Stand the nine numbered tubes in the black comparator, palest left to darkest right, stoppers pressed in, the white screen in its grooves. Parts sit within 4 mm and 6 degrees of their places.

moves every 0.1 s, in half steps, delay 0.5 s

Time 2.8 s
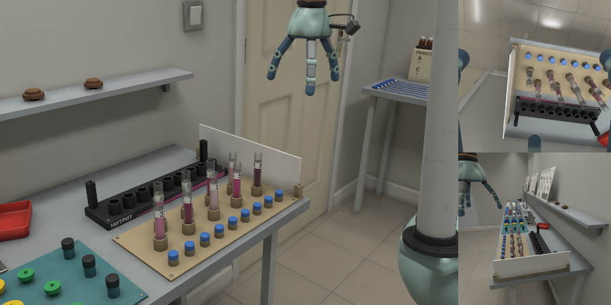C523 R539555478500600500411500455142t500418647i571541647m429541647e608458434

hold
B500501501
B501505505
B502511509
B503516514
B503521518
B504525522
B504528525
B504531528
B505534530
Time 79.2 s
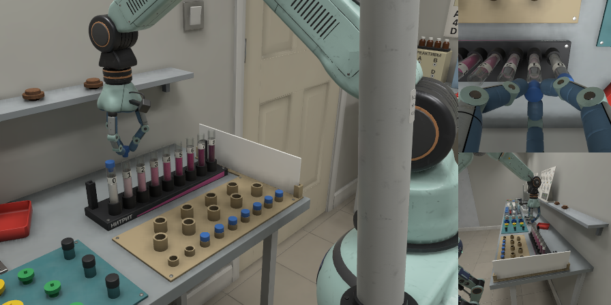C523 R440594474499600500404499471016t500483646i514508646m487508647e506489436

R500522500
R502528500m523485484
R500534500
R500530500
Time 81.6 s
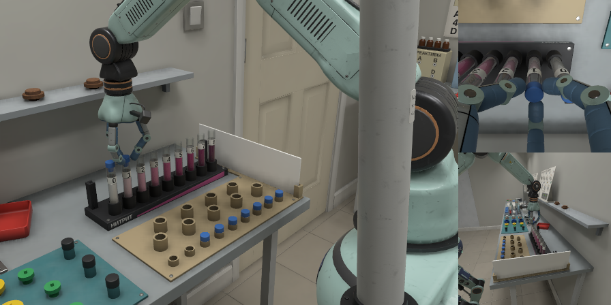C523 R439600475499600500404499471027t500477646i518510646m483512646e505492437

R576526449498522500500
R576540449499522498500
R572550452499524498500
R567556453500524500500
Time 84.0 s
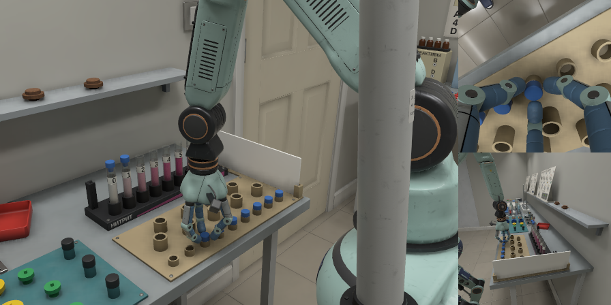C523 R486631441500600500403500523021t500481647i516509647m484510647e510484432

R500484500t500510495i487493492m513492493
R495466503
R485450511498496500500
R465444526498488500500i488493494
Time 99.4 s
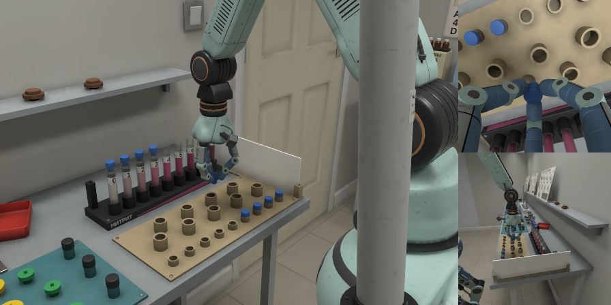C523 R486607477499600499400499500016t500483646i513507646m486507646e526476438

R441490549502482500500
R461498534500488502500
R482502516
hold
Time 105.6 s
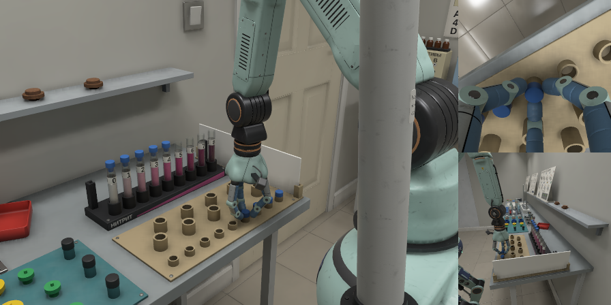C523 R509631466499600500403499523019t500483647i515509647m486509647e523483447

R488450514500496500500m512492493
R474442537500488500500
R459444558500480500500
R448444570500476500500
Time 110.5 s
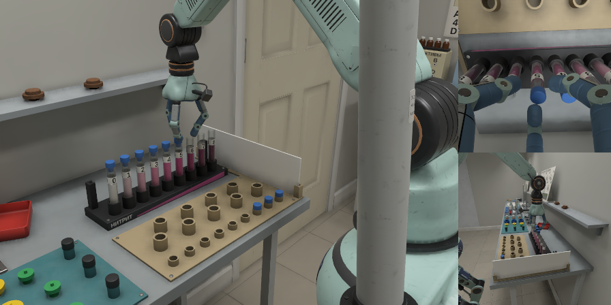C523 R474596499499600500402499478034t500475646i521513647m478513646e523482445

R574556458500522500500
R572556458500522500500
R570554457500522498500
R565550460500520498500
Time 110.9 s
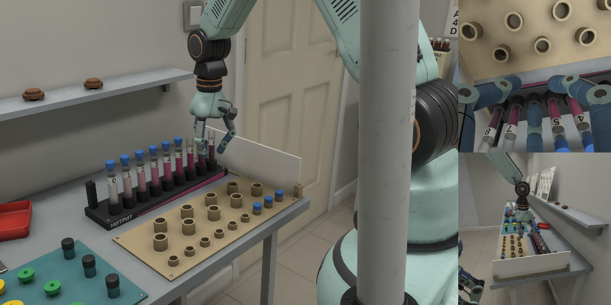C523 R491606489499600500400499496034t500475646i521513647m478513646e528478443

R548538471500516500500
R531524483498510500500
R515510491
R505504497500502500500
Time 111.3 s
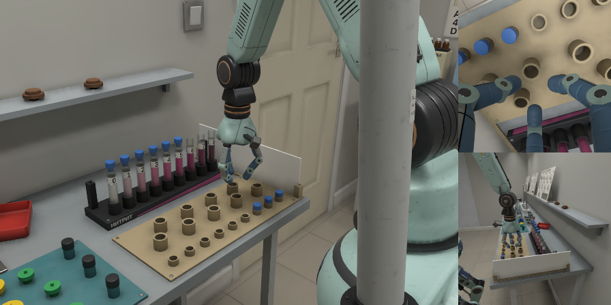C523 R507618480499600500401499513034t500475646i521513647m478513646e530478445

R500500500
hold
R498502500t500504500i496497500m504498500
R498514501
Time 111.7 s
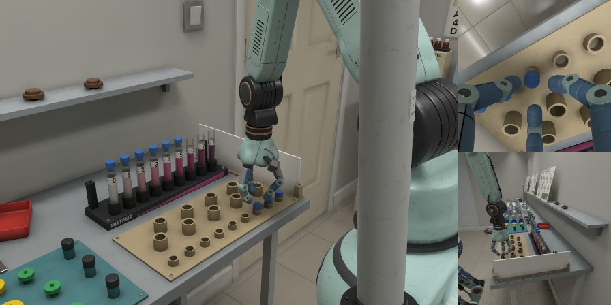C523 R517625474499600500403500523034t500475646i521513647m478513646e531480448

R498526501t500504500i496497500m504498500
R500526500t500504500i496497500m504498500
R500520500t500504500i496497500m504498500
Rt500504500i495497500m504497500
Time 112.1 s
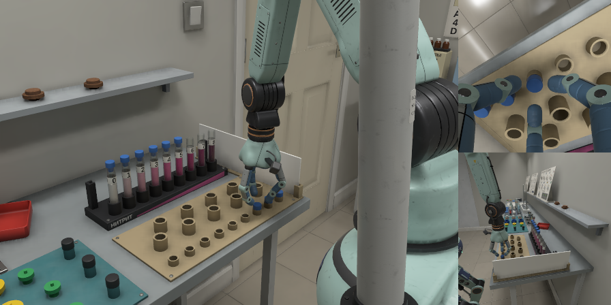C523 R517625474499600500403499523034t500475646i521513647m478513646e531480448

Rt500504501i495498500m504497500
Rt500501500i498499499m502499499
Rt500504498i493496496m506496497
R500494500t500507495i489494493m511494493
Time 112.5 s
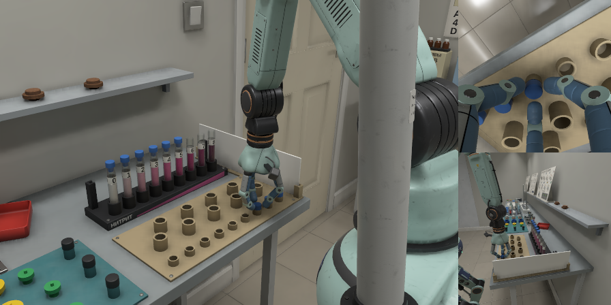C523 R517630474499600500403499523022t500481646i516509647m483510646e528484452

R500484500t500509495i488493493m512493493
R497466505500498500500
R488450514500496500500m511494494
R471444534500488500500
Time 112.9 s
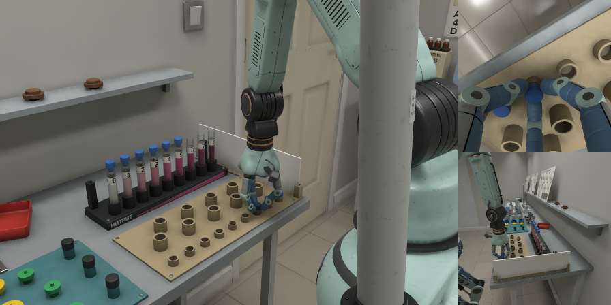C523 R517631474499600500403499523018t500483647i514508647m485509647e528484452

R454442553500480500500
R443442564500476500500
R436440567500476500500
R431440561500474500500
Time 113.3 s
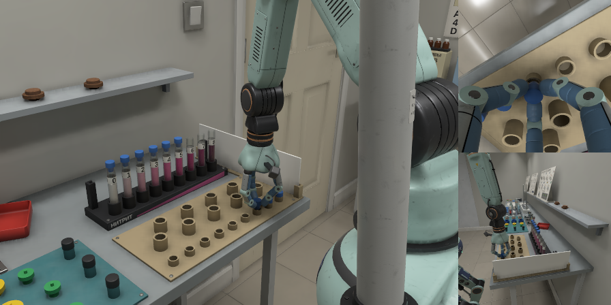C523 R516625475499600500402499522016t500484646i513507646m486508646e531479448

R427438554500474500500
R424438551500474500500
R421442553502474500500
R420460557502476500500
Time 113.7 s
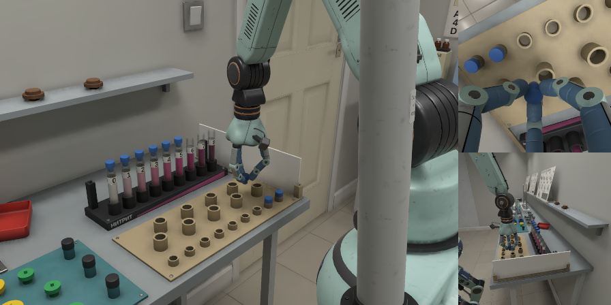C523 R506612487499600500400499508016t500484646i513507646m486508646e532477445

R422476559500476500500
R441490549500482502500
R463498534501488502500
R482502516
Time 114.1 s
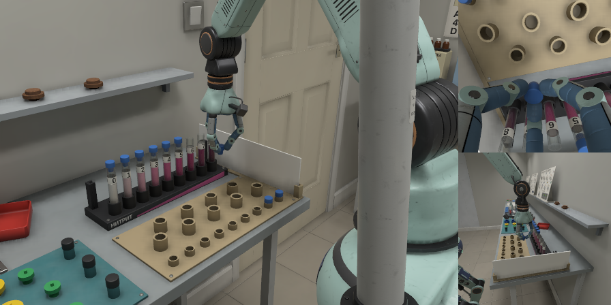C523 R490599499500600500401500488016t500484646i513507646m486508646e528479445

hold
hold
hold
R500508500t500515492i481489488m519490488
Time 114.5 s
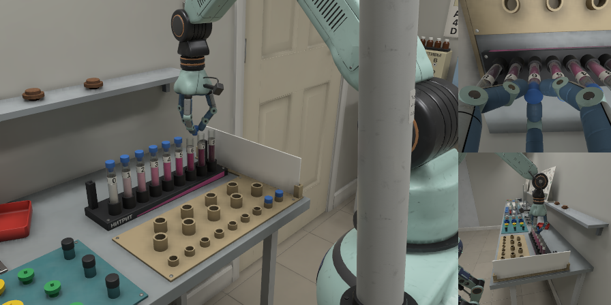C523 R475594510500600500404500473016t500484646i513507646m486508646e522487451

R500518500t500523487i472484478m529484479
R500524500t500524485i470483476m530483477
R500524500t500523486
R500530500
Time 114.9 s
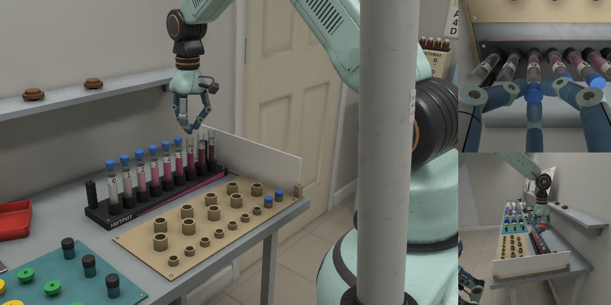C523 R474594511499600500404499471016t500484646i513507646m486508646e521488452

R500534500
R500530500
R502532499
R500520498
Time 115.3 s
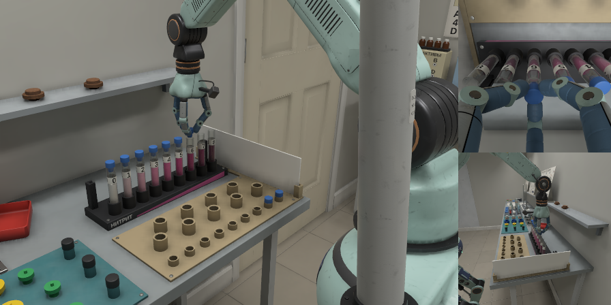C523 R474598511499600500404499471014t500485645i512506646m487508645e520490453

R500506498
R500494500
R500486500
R500486500
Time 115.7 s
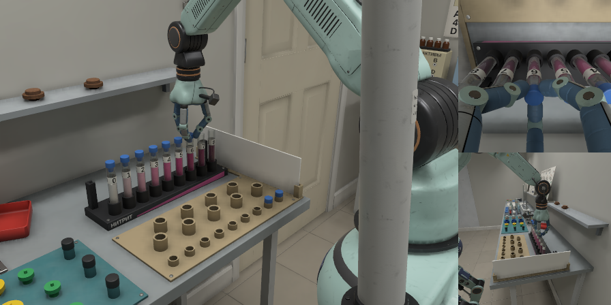C523 R474601511499600501404499471014t500485644i512506645m487508645e520491454

hold
R500498500
hold
R500500500t500518491i476487484m523486485
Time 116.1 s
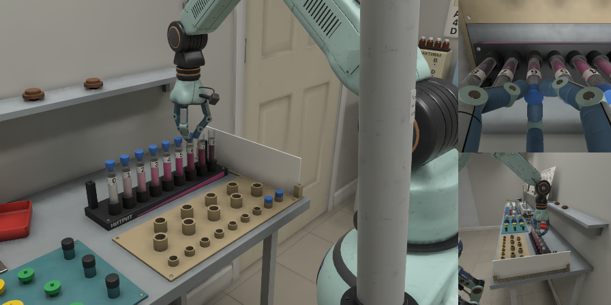C523 R474600511499600500404499471014t500485645i512506645m487508645e520490453

R500506500t500506497i491495496m508495496
R500512500t500499500i501500500m499500500
Rt500497500i502501500m498502500
Rt500496499i504502499m497502499
Rt500493500i508505500m494504500
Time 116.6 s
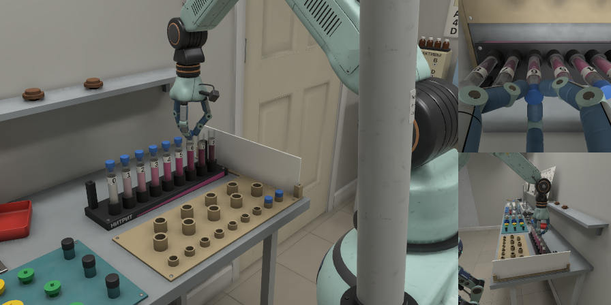C523 R474599511499600500404499471014t500485645i512506645m487508645e520490453

R500494500t500494501
R500480500i504504501m496502501
R505468497t500499501
R529478484500506500500
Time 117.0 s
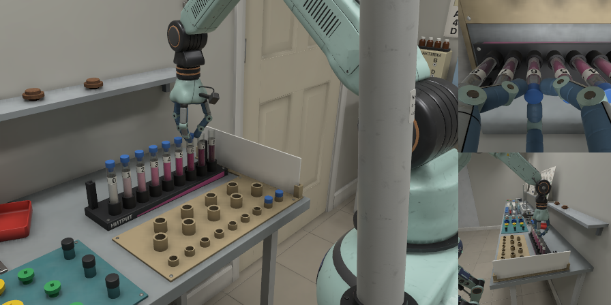C523 R474601511499600500404499471020t500482645i515507646m484509646e520490453

R555496468498514500500
R572512458498520500500
R581524456500524500500
R579540455500524498500
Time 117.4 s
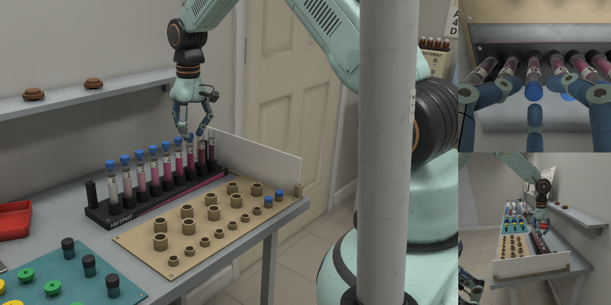C523 R474598511499600501404499471033t500475646i521512646m479512646e521488452

R576550457499522498500
R572554458498522500500
R574556458500522500500
R572556458500522500500
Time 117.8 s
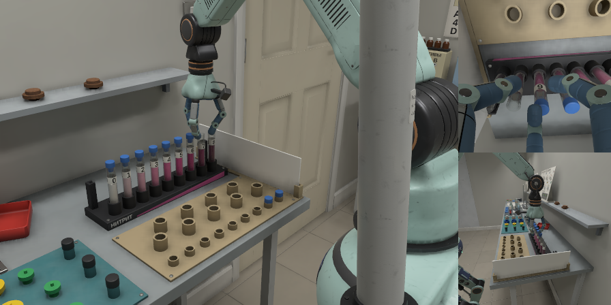C523 R486598504499600500402499482034t500475646i521513646m479512646e528480447

R572556458500522498500
R570556459500522498500
R565550462498520500500
R550538473498516500500
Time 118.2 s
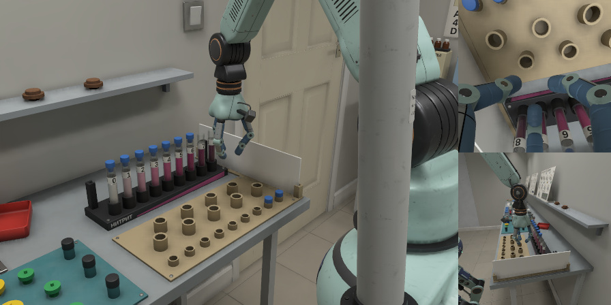C523 R503609495499600500400499500034t500475646i521513646m479512646e532478447

R531524483500510500500
R515512491
hold
R500500500
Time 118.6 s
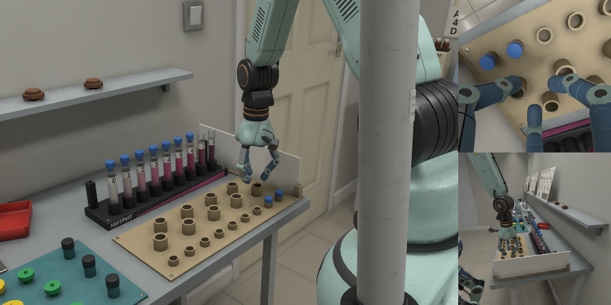C523 R518621485499600500401499517034t500475646i521513646m479512646e535480451

hold
R500502500t500504500i496497500m504498500
R500514500
R498526500t500504500i496497500m504498500
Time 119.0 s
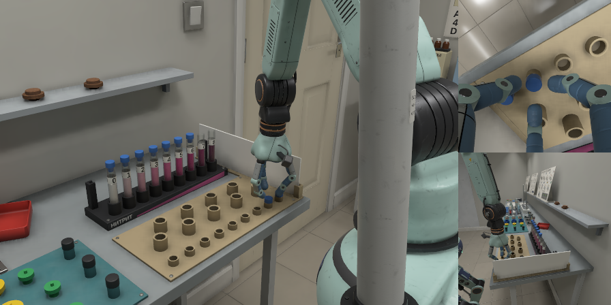C523 R524625482499600500403499523034t500475646i521513646m479512646e535481452

R498526501t500504500i496498500m504498500
R500520502t500504500i496498500m504498500
Rt500504500i496498500m504497500
Rt500504500i496497500m504497500
Rt500501499i498499499m502499499
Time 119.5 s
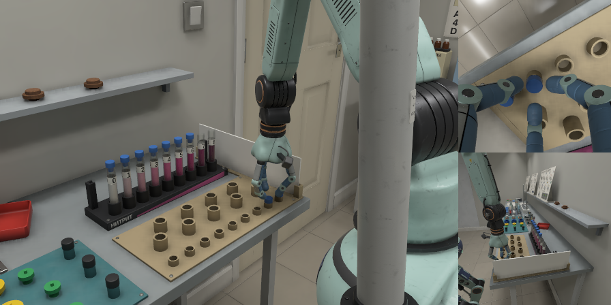C523 R524627482499600500403499523027t500479646i518510647m482511646e534483454

Rt500505497i493496496m506496496
R500494500t500508495i489494493m511494493
R500484500t500509496i488493493m512493493
R495466503m511494494
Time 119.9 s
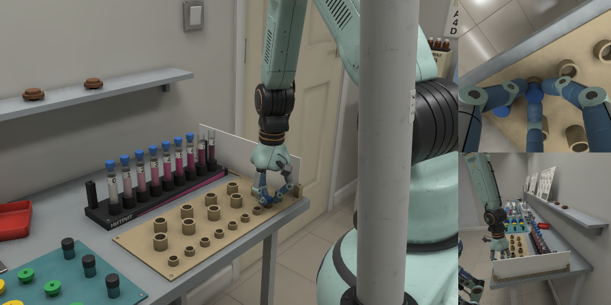C523 R524631482499600500403499523019t500483647i515509647m485509647e533485456

R489450512500496500500
R472442532500488500500i489494494
R452442552500480500500
R441444564500478498500
